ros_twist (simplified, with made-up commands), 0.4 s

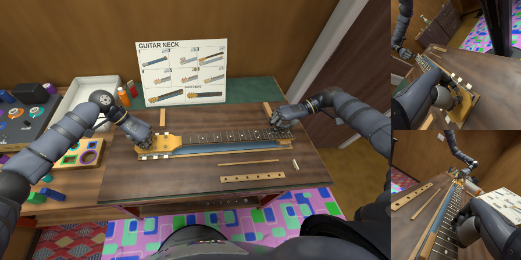R 468 -396 931, -7 34 -94, 9 94 33, 0, tips 21 44 80, 17 47 124, 6 43 75, -10 40 66, -22 39 60. L 481 136 923, 0 0 -100, 51 86 0, 2, tips 15 -34 124, 16 -58 126, 7 -43 69, -10 -41 61, -22 -40 55. Base. Head -9 54. Camera 121 -11 1493, 58 -9 -81, -16 -99 0

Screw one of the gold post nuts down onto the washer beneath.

right_twist: {linear: {x: 0.000, y: 0.000, z: 0.000}, angular: {x: 0.00, y: 0.00, z: 0.00}}
right_gripper: {position: 0.000}
right_thumb: {thumb_x: 0.000, thumb_y: 0.000, thumb_z: 0.000}
right_index: {index_x: 0.000, index_y: 0.000, index_z: 0.000}
right_middle: {middle_x: 0.000, middle_y: 0.000, middle_z: 0.000}
right_ring: {ring_x: 0.000, ring_y: 0.000, ring_z: 0.000}
right_little: {little_x: 0.000, little_y: 0.000, little_z: 0.000}
left_twist: {linear: {x: -0.003, y: -0.002, z: -0.001}, angular: {x: -0.01, y: 0.00, z: -1.92}}
left_gripper: {position: 0.000}
left_thumb: {thumb_x: 0.002, thumb_y: -0.012, thumb_z: -0.003}
left_index: {index_x: 0.000, index_y: 0.009, index_z: -0.005}
left_middle: {middle_x: 0.000, middle_y: 0.000, middle_z: 0.000}
left_ring: {ring_x: 0.000, ring_y: 0.000, ring_z: -0.002}
left_little: {little_x: -0.001, little_y: -0.002, little_z: -0.001}
cmd_vel: {linear: {x: 0.000, y: 0.000}, angular: {z: 0.000}}
head: {pan: 0.00, tilt: 0.00}
